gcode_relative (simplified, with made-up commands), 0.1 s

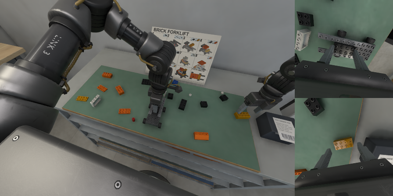R 590 -346 75, 0 0 -100, 34 -94 0, 78. L 470 95 77, 0 0 -100, -100 -3 0, 57. Base. Head 19 52. Camera 122 25 584, 59 20 -78, 33 -94 0

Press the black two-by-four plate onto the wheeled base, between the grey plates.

T2 G91 G1 X0.0 Y0.0 Z0.0 A0.0 B0.0 C0.0 S46.6
